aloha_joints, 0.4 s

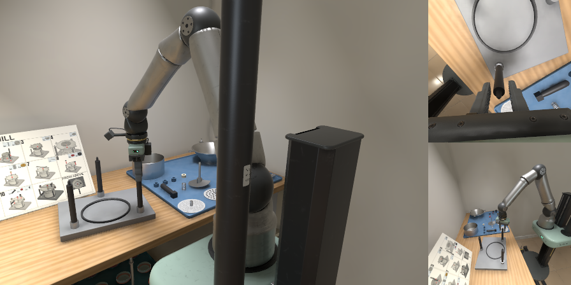R joints 8 24 15 113 -9 44 -48, 501 34 164, 0 0 -100, 87 -50 0, 30. Torso joints 590. Base. Camera -353 437 567, 72 -63 -29, -65 -76 2
[0.144, 0.423, 0.264, 1.973, -0.158, 0.762, -0.835, 0.27, 0.590, 0.000, 0.000, 0.000]

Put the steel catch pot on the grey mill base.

[0.205, 0.419, 0.273, 1.774, -0.136, 0.960, -0.956, 0.33, 0.589, 0.000, 0.000, 0.000]
